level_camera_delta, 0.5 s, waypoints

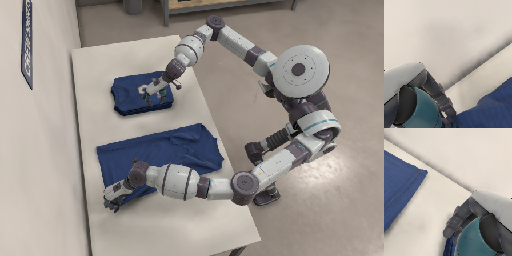R -124 1361 1124, 0 100 0, -98 0 -20, 38, tips 21 29 153, 30 87 154, 6 87 154. L -272 1426 552, -2 99 -14, 95 6 32, 0, tips 22 -51 151, 30 -69 155, 5 -68 153. Base. Camera 1509, 5 82 57, 100 -6 0

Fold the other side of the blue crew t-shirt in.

R500500500500500500501t500500500i500500500m500501500 L484478542468505497500t502485494i499514495m500504498 B500500500
